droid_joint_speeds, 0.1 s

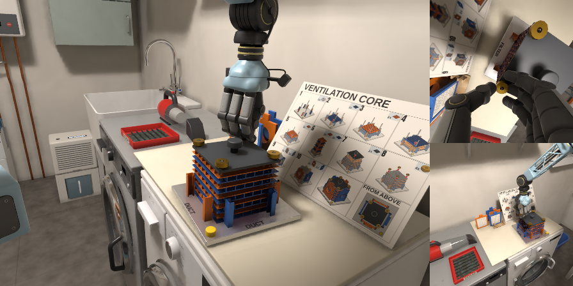R joints 23 27 13 108 -8 45 172, 663 -137 177, 0 0 -100, -100 -3 0, 22, tips 0 -22 176, 30 14 176, 0 23 178, -30 14 176. Torso joints 530. Base. Camera 92 -519 402, 71 60 -36, 65 -76 3

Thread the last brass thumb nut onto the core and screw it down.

[-0.14, -0.06, -0.16, -0.02, 0.12, 0.06, -0.09, 0.85, 0.000, 0.000, 0.000, 0.000, 0.011, 0.000, 0.000, 0.000, 0.000, 0.000, 0.011, -0.001, -0.003, 0.000, 0.000, 0.00]
